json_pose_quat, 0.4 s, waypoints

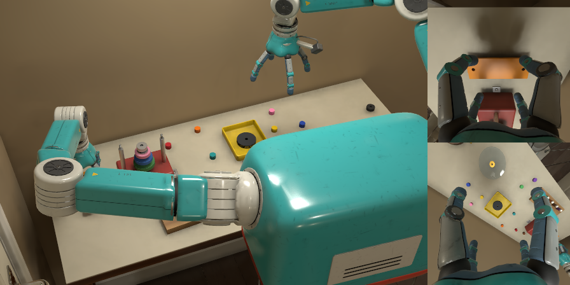R 418 11 306, 0 0 -100, 0 100 0, 126, tips 0 -73 123, 72 0 123, 0 72 123, -72 0 123. L 408 546 67, 0 -1 -100, 64 77 -1, 91, tips 0 52 123, 52 0 123, 0 -52 123, -52 0 123. Base. Camera -665 475 1230, 68 -18 -71, -26 -97 0
{"right": {"position": [0.418, 0.011, 0.306], "rotation": [0.001, 0.000, -1.000, 0.000], "gripper": 0.126, "thumb": [0.000, -0.073, 0.123], "index": [0.072, 0.000, 0.123], "middle": [0.000, 0.072, 0.123], "ring": [-0.072, 0.000, 0.123]}, "left": {"position": [0.408, 0.546, 0.067], "rotation": [0.002, 0.341, 0.940, -0.004], "gripper": 0.091, "thumb": [0.000, 0.052, 0.123], "index": [0.052, 0.000, 0.123], "middle": [0.000, -0.052, 0.123], "ring": [-0.052, 0.000, 0.123]}, "base": [0.000, 0.000, 0.000]}

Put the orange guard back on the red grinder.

{"right": {"position": [0.419, 0.011, 0.306]}, "left": {"position": [0.407, 0.546, 0.030]}}
